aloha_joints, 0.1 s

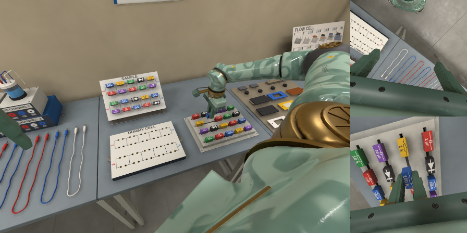R joints 92 86 -116 96 -114 74 -74, 344 -530 85, 0 0 -100, 90 -43 0, 16. L joints 139 25 -107 111 161 -98 106, 340 76 415, 0 0 -100, 0 100 0, 110. Torso joints 438. Base. Head -44 46. Camera 94 -56 597, 50 -48 -72, -69 -72 0
[2.434, 0.444, -1.866, 1.936, 2.804, -1.714, 1.851, 1.00, 1.610, 1.502, -2.030, 1.684, -1.993, 1.295, -1.295, 0.14, 0.438, 0.000, 0.000, 0.000, -0.764, 0.803]

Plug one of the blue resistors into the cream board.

[2.433, 0.445, -1.867, 1.935, 2.803, -1.714, 1.850, 1.00, 1.616, 1.463, -2.011, 1.715, -2.016, 1.333, -1.238, 0.00, 0.438, 0.000, 0.000, 0.000, -0.762, 0.802]
